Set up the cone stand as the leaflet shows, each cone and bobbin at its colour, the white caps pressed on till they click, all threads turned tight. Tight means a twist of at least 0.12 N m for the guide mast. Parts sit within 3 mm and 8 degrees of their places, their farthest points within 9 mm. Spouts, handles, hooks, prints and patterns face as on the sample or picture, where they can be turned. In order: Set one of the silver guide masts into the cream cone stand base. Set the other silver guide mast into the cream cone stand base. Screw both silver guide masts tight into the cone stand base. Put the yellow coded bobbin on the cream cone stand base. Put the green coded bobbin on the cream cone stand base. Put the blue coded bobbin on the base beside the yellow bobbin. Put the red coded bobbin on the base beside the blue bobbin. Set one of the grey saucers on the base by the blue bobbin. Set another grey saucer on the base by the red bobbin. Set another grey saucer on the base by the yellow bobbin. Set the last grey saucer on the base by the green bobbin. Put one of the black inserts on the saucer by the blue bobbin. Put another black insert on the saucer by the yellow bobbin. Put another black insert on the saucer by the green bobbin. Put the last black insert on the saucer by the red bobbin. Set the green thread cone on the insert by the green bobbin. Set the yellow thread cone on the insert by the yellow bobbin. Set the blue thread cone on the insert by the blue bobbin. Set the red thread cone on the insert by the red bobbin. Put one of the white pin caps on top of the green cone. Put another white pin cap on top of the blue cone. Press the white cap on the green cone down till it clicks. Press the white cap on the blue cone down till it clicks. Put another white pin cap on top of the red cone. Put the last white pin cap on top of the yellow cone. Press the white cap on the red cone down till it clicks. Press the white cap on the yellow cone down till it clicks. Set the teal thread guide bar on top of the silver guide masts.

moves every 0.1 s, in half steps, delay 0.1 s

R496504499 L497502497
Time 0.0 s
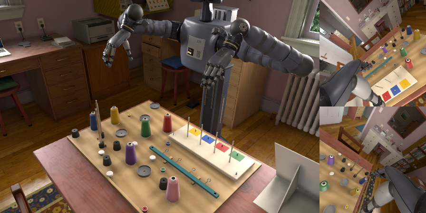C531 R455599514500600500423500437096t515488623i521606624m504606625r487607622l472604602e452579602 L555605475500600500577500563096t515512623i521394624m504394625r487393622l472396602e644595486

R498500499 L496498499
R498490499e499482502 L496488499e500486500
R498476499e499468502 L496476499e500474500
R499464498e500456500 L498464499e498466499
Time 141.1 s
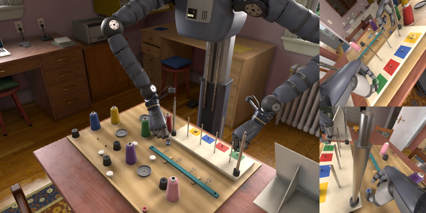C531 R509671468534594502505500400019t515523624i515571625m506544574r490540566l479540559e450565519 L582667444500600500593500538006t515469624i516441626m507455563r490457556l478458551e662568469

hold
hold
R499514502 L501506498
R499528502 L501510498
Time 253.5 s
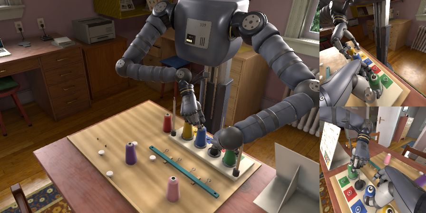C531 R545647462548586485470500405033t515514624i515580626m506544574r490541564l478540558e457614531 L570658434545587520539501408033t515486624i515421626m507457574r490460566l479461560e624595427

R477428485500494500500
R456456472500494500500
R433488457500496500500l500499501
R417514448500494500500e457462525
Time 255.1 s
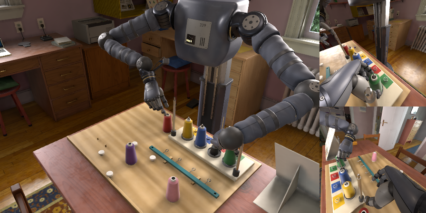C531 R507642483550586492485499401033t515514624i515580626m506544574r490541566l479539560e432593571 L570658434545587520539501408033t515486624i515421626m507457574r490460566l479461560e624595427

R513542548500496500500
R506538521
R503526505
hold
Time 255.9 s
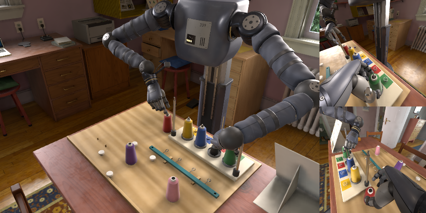C531 R509651495550587493487499401033t515514624i515580626m506544574r490541566l479539560e434596581 L570658434545587520539501408033t515486624i515421626m507457574r490460566l479461560e624595427

R501540498
R500546500
R499542502
R500532500t500504500i500495500e503506497
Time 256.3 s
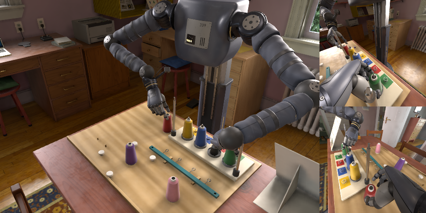C531 R509658494550587493488500401033t515514624i515580626m506544574r490541566l479539560e436599581 L570658434545587520539501408033t515486624i515421626m507457574r490460566l479461560e624595427

R500520500t500505500
R500512500t500505500i500494500
R500506500t500504500i500494500
Rt500504500i500494500
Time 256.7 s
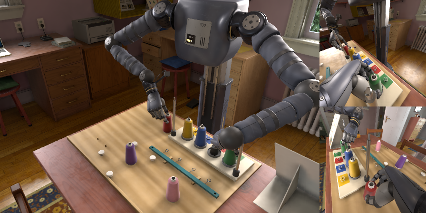C531 R509663494550587493487500401026t515518624i515575626m506544574r490541566l479539560e437600581 L570658434545587520539501408033t515486624i515421626m507457574r490460566l479461560e624595427

Rt500504500i500493500
Rt500499500i500498500
Rt500505499i501493498m500500499l500501499
Rt501511498i502488497m500500497r500500497l501500497
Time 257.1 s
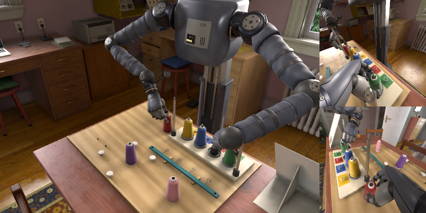C531 R509663494550587493487499401022t515520625i515570626m506544574r490541566l479539560e437600581 L570658434545587520539501408033t515486624i515421626m507457574r490460566l479461560e624595427

Rt501516497i502486496l501500497
Rm500500497r500500497l501500497
R500500500t501516497i501486497m500500497r500500497l501500497 L500500500
R500488500m500500497 L500488500
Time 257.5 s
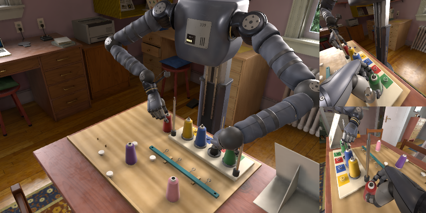C531 R509663494549587493487500401020t515521624i515569625m507544571r490541563l479539557e437600581 L570658434545587520539501408033t515486624i515421626m507457574r490460566l479461560e624595427

R500468500m500500497r500500497l500500498 L498474499
R497438497500502500500t502515497i503485496m500500497r500500497l500500498 L487460494500498500500
R491414489 L470452489500492500500
R474410469500504500500m500500497r500501498l500501498 L449458483500482500500
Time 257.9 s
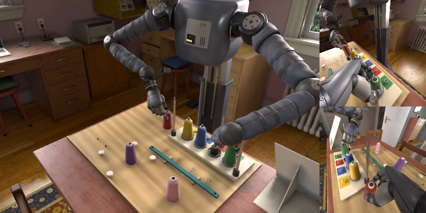C531 R509655494549587493487500401020t515522624i515569626m507544567r490540559l479539554e435597581 L569652433545587520539501408033t515486624i515421626m507457574r490460566l479461560e624593426

R459422448500506500500e471446464 L430472481500472500500e469498486
R458440425501506498500 L421480485500466500500
R469456407501506498500m500501498r499501499l500501499 L417482490500462500500
R491468403500506500500 L418482494500462500500
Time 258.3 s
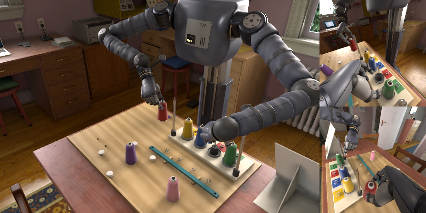C531 R502638484549586491483500401020t515521624i516569626m507544564r491541557l479540552e430588573 L555645430540587528555501417033t515486624i515421626m507457574r490460566l479461560e618593424

R516476411500506500500 L418480496500464500500
R550480423500506500500r500501499l500501499e518514399 L418480496499464502500
R578482436500506500500 L419482499499462502500
R597482450499506502500 L419484499500462500500
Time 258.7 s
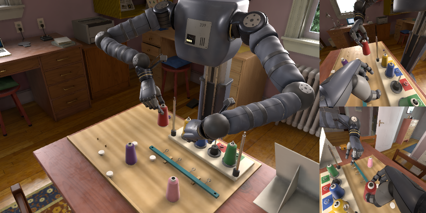C531 R505632464550586490479500402020t515521624i516568626m507545563r490542557l478541551e432589554 L537640429531587538576501435033t515486624i515421626m507457574r490460566l479461560e610595422

R606484461499506502500 L421482499500464500500
R610486468500508500500e563532400 L421482499499466502500
R611488473498508499500e570526404 L427484501499470502500
R611490477498506499500e579522409 L443488502500482500500
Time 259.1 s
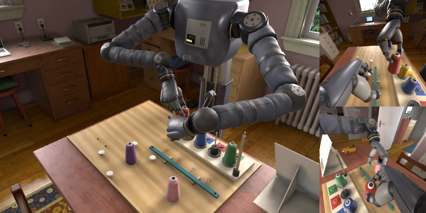C531 R527628455549587488475501403020t515521624i516568626m507545563r490543556l478542551e443596532 L519636429520587545591501458033t515486624i515421626m507457574r490460566l479461560e604597422

R609490476500506500500e584518414 L464492502498492499500
R599492477e583512425 L483498501
R585496482500502500500e574508443 L496502499
R553504489500502500500 L500502500
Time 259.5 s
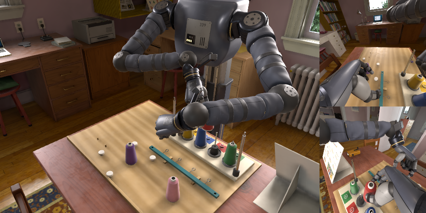C531 R550626450548586486471500404020t515521624i516568625m507545563r490543556l478542551e461601514 L510634429516587547594501466033t515486624i515421626m507457574r490460566l479461560e598597421

R524510497
R504510499
Rt503515497
hold
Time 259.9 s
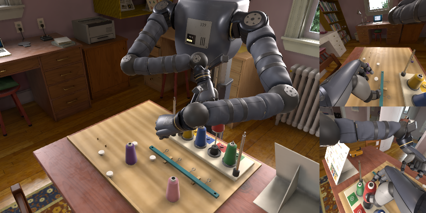C531 R557627448548587485470500405020t515521624i516568625m507545563r490543556l478542551e468602510 L510634429516587546594501466033t515486624i515421626m507457574r490460566l479461560e598597421

hold
hold
hold
R499514502498500501500
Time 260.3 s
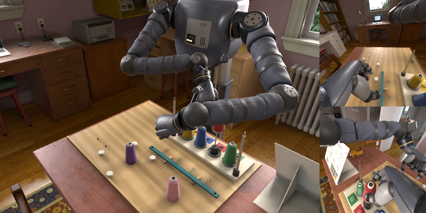C531 R557627448548587485470500405020t516521625i516568625m507545563r490543556l478542551e468602510 L510634429516587546594501466033t515486624i515421626m507457574r490460566l479461560e598597421

R499526502
R498540499499500502500
R498550499499500502500
R500562500e502520513
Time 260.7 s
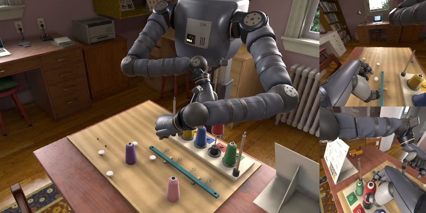C531 R557632448547587484470499405020t516521625i516568625m507545563r490543556l478542551e468604511 L510634429516587546594501466033t515486624i515421626m507457574r490460566l479461560e598597421

R500572500e504522516
R498576501e504526520
R499572502e506526521
R499554502e506518514
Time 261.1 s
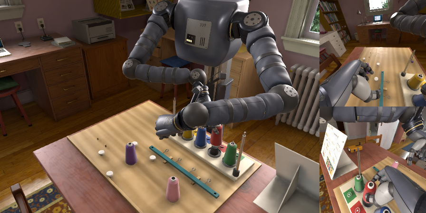C531 R557646448547587484470499405020t517521625i516568625m507545563r490543556l478542551e469610515 L510634429516587546594501466033t515486624i515421626m507457574r490460566l479461560e598597421

R500534500e504510507
R500518500
hold
hold
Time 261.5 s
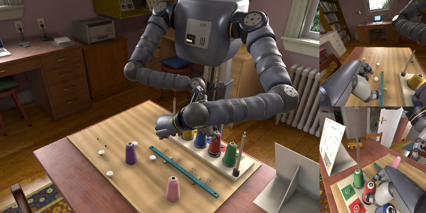C531 R557655448547587484470499405020t517521625i516568625m507545563r490543556l478542551e470613518 L510634429516587546594501466033t515486624i515421626m507457574r490460566l479461560e598597421

hold
hold
hold
R500500500
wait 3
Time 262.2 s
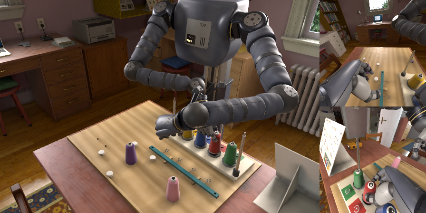C531 R557654448547587484470499405020t517521625i516568625m507545563r490543556l478542551e470613518 L510634429516587546594501466033t515486624i515421626m507457574r490460566l479461560e598597421

hold
R500506500
R500510500
R500512500t500512498i500490498
R500512500t500504499i500497499
R499512502t500499500i500501500
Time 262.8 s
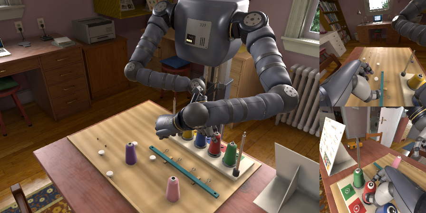C531 R557656448547587484470499405020t516521625i515568625m507545563r490543556l478542551e470613518 L510634429516587546594501466033t515486624i515421626m507457574r490460566l479461560e598597421

Rt500498500i501502500
Rt501497500i501503500
R500502500t501496500i501504500
Rt500493500i500508500m500499505r500500503l500499504
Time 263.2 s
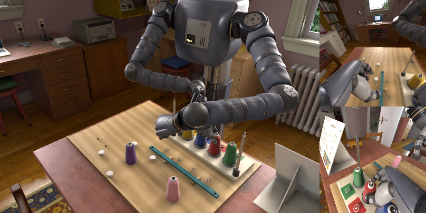C531 R557657448547587484470499405025t517518625i516572626m507545563r490543556l478542551e471614519 L510634429516587546594501466033t515486624i515421626m507457574r490460566l479461560e598597421

Rt499496500i499507500m500499506r500499504l500499503
Rm500500506r500498507l501498505
Rt499500500m500500506r500499504l500499502 L498502499t500496500i500503500
R500490500m500500505r500501503l500500502 L490508499499498502500t500495500i500505500
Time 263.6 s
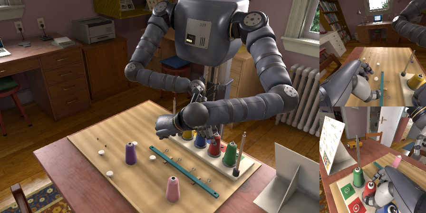C531 R557657448547587484470499405033t516514625i515579626m507544569r490541562l478540555e471614519 L510634429516587546594501466033t515486624i515421626m507457574r490460566l479461560e598597421

R499474502m500500504r500500502l500500502 L478516498499496502500t500495500i500505500
R486450504r500500502e478474491 L464526495496488501500
R466434509e460462494 L451532496489478503500t501492499i501508499m500500498r500500498l500499498
R443440514r500500502l501500502e443460508 L447536497486472504500t500499500i500503500m499500500r500500499l500499500
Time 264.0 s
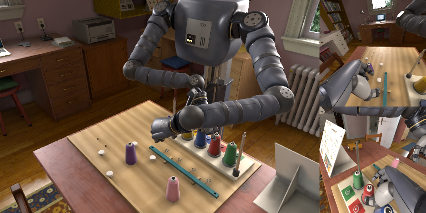C531 R555649449547587484470499405033t516514625i515579626m507544574r490541564l478540557e469612518 L504637428512588545596501472025t515481624i515426626m507457574r490460566l479461560e596598422

R426458516r500499501e434464526 L447536497484468504500i500499500r500500501
R409480512r500499501e429466543 L447536495485466502500i499496500m500500501r500500501l501500501
R400498508l500499501e427468555 L445534494485466502500
R394510506e432468561 L445536496483466501500
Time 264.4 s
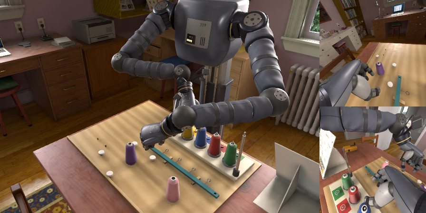C531 R538641451547587484470499405033t516514625i515579626m507544574r490540566l479540559e455604523 L492645426501593537600501495023t515480624i515427625m506457574r490460566l479461560e593601423

R394516506e437466563 L447536497484466499500
R401520516e444468567 L447536497484466499500
R410522529e452472571 L445534494484466497500
R426522545e461480576 L445534496485468495500
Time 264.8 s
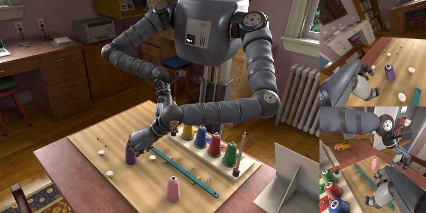C531 R516644454547587484470499405033t516514625i515579626m507544574r490540566l479539560e442598537 L480653425494597525598501520024t515480624i515426625m506457574r490460566l479461560e587603425

R440522559e468486580 L445536496483468495500
R459522575e475492584 L445536496483466495500
R472520586e482494589 L447538497485466493500
R485520593e488496595 L447536495485466493500
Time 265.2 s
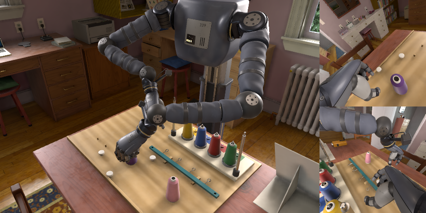C531 R505648467547587484470499405033t516514625i515579626m507544574r490540566l479539560e434595554 L468660423494599513590500543024t515480624i515426625m506457574r490460566l479461560e576607429

R491520602e495496599 L445536494486466492500
R497520601e500492598 L443538495486468490500
R497518593e504486591 L443538494488472492500
R498514570e505486568 L456532495492482493500
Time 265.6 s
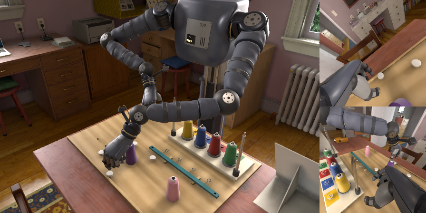C531 R502652489547587484470499405033t516514625i515579626m507544574r490540566l479539560e433594575 L456667422498600503578500563024t515480624i515426625m506457574r490460566l479461560e559609438

R499510544 L470524495497490497500
R503506520 L485514495498496499500
R501504504
hold
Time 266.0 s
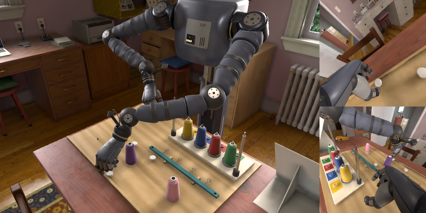C531 R502653497547587484470499405033t516514625i515579626m507544574r490540566l479539560e434593586 L450671421500600500574500568024t515480624i515426625m506457574r490460566l479461560e548608445

hold
hold
hold
hold
R500504500
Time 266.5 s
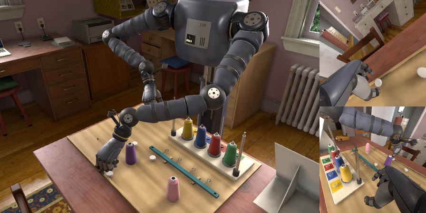C531 R502653497547587484470499405033t516514625i515579626m507544574r490540566l479539560e434592586 L451671421500600500574500568024t515480624i515426625m506457574r490460566l479461560e548608445

hold
hold
hold
L500512500
L500524500
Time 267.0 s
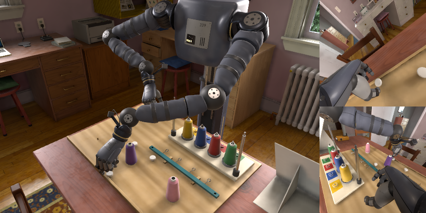C531 R502654497547587484470499405033t516514625i515579626m507544574r490540566l479539560e434592586 L451671421500600500574500568024t515480624i515426625m506457574r490460566l479461560e548608445

L500530500
L500526500t500495500i500504500
L500518500t500494500
L500512500t500494500i500504500
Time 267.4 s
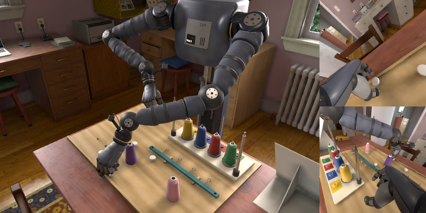C531 R502654497547587484470499405033t516514625i515579626m507544574r490540566l479539560e434592586 L451676421500600500574500568023t515479624i515427625m506457574r490460566l479461560e547609447

Lt500495500i500504500
L500504500t500496500i500499500
L500504500t500496500i500499500
Lt500496500
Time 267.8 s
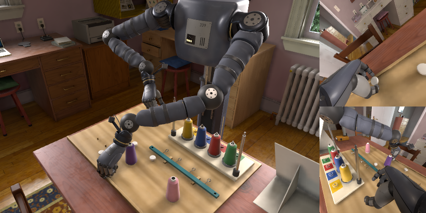C531 R502654497547587484470499405033t516514625i515579626m507544574r490540566l479539560e434592586 L451677421500600500574500568014t515472624i515430625m506457574r490460566l479461560e547609447

Lt500496500
Lt500496500
Lt500497499i500504499
Lt500493497i501509498m500500498r500500498l500500498
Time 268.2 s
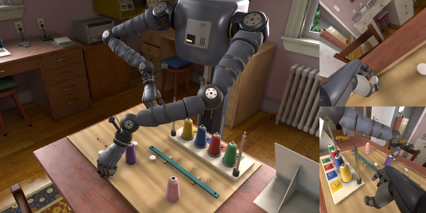C531 R502654497547587484470499405033t516514625i515579626m507544574r490540566l479539560e434592586 L451677421500600500574500568012t515469625i515428625m506457574r490460566l479461560e547609448

Lt501488496i502514497m500500497r500500497l500500497
Lt501488496i502514497m500500497r500500497
R500500500 L500502500t501491497i501509498m500500497r500500497l501500497
R500492500e500488500 L500494500t501490497i501510498m500500497r500500497e499484498
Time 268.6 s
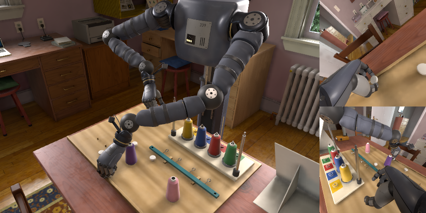C531 R502654497547587484470499405033t516514625i515579626m507544574r490540566l479539560e434592586 L451677421500600500574500568008t515467624i516432625m506457571r490460563l479460557e547609447

R500478500e500472500 L500480500t501489497i501511498m500500497r500500497l500500498e499468498
R500462500e498458499 L500462500t501489497i501512497m500500497r500500497l500500498e499456498
R502452501e498452499 L500450500e501454496
R502446501e498450499 L500444500t501488497i502513497m500500497r500499497l500499498e504452493
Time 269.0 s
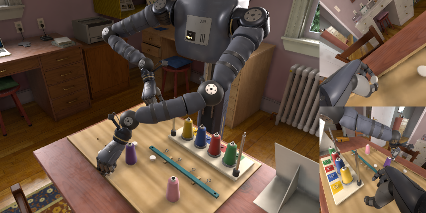C531 R502649497547587484470499405033t516514625i515579626m507544574r490540566l479539560e434587586 L451673421500600500574500568008t515467624i515432625m507457568r490460560l479460554e546604447

R500454500e498452499 L501454498e501454496
R500458500e498454499 L500458500e501456498
R500460500e498456499 L500460500t501487496m500499498r499499499l500499499e501456498
R500460500e498456499 L500460500e501456498
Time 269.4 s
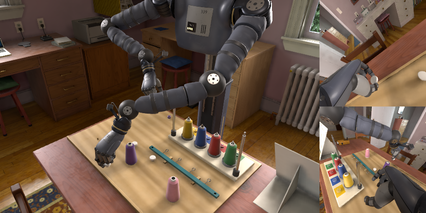C531 R502638497547587484470499405033t516514625i515579626m507544574r490540566l479539560e434577586 L451662421500600500574500568008t515467624i516432625m507457565r490459557l479459552e547594447

R500462500e500456500 L500462500e500456500
R500462500e500456500 L500462500i501512497m500499499r500498499l500499499e500456500
R500468500e500460500 L500468500e497458503
R500482500e501470498 L500480500e497468503
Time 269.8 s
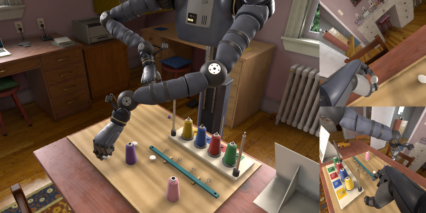C531 R502629497547587484470499405033t516514625i515579626m507544574r490540566l479539560e434568586 L451653421500600500574500568009t515467624i516432625m507455563r490458556l478458551e547585447

hold
hold
hold
hold
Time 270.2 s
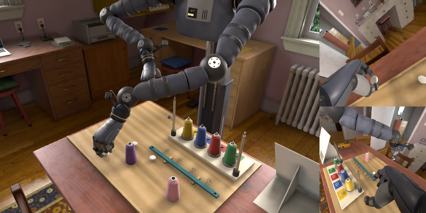C531 R502626497547587484470499405033t516514625i515579626m507544574r490540566l479539560e434565586 L451650421500600500574500568009t515467624i515432625m507455563r490457556l478458551e546581447

hold
R502500501 L513500504
L532500512
L559500518501498498500
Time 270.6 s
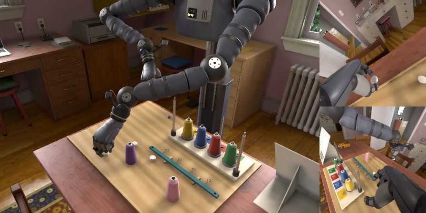C531 R502626497547587484470499405033t516514625i515579626m507544574r490540566l479539560e434565586 L451650421500600500574500568009t515467624i515432625m507455563r490457556l478458551e548581447

L582498527500494500500
L599496532502492501500
R501502498t500504500i500496500 L604496535502490501500
R498510491t500505500i500495500 L604494535501490498500e596518479
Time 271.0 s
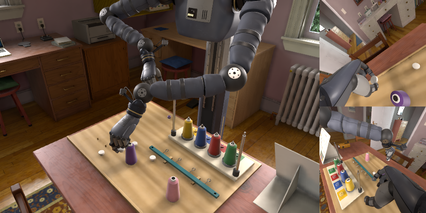C531 R502626497547587484470499405033t516514625i515579626m507544574r490540566l479539560e434565586 L467649426500600500571501570009t515467624i515432625m507455563r490457556l478458551e565588441

R496520478499498502500i500495500 L604496535501490498500e593510482
R492536456502492509500t499503499i500497499 L605496533501490498500
R490550436504484516500t500508499i501492499m500500498r500500498l500501498 L608498530501490498500
R489560424506480521500t500501500i500498500m499500500r499500500l500501500 L610498523502490499500
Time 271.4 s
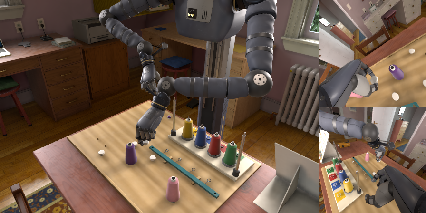C531 R501630492545588486472498404025t515519624i515574625m507544574r490540566l479539560e434567580 L490647434500600499566501575009t515467624i515432625m507455563r490457556l478458551e586592438

R489564419506476523500t500505499i500494499m500500499r500500499l501500499 L610496516502490499500
R489566419505476525500t499497500i499504500m500500501r500500501l501500501e507498387 L609496512501490498500e593480495
R487566419503476526500t500498500m500500501e515496388 L610496508501490498500e594470493
R489566419501476525500t500497501l500500501e523498394 L610496502500490500500e595462495
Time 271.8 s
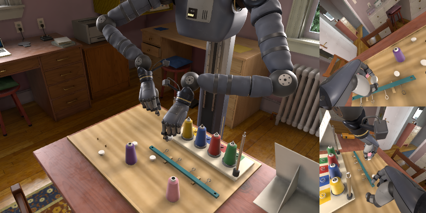C531 R498644476532595496489499401018t515523624i515569625m506544573r490540565l479539559e435569557 L513646438500600500560500580009t515467624i515432625m507455563r490457556l478458551e607590438

R488566421501474525500 L610496495500490500500e595454497
R488566421499474525500 L609496491501490498500e592444498
R488566421499476525500 L608496488501490498500e590434500
R489564426498480522500 L608496487500490500500e585424501
